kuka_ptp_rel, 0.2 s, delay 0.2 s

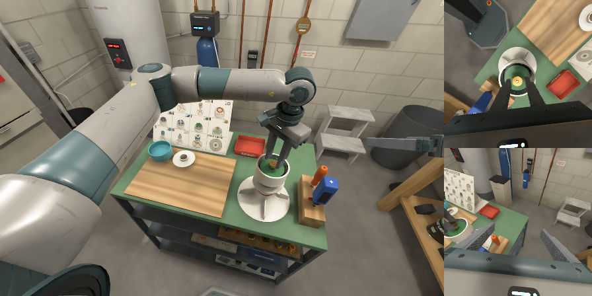R joints 29 51 3 125 -112 88 16, 611 -364 345, 69 36 -63, 37 -92 -11, 128. L joints 89 10 -87 97 -91 93 -134, 555 -56 244, 0 0 -100, 66 76 0, 38. Torso joints 813. Base. Camera 135 17 699, 68 17 -72, 24 -97 0

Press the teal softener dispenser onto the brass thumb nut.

R: PTP_REL {A1 -0.08, A2 0.02, A3 0.08, A4 -0.06, A5 0.05, A6 -0.05, A7 -0.08}
L: PTP_REL {A1 0.43, A2 5.99, A3 -0.41, A4 4.99, A5 -2.24, A6 0.31, A7 16.17}
L: GRIP(78.0)
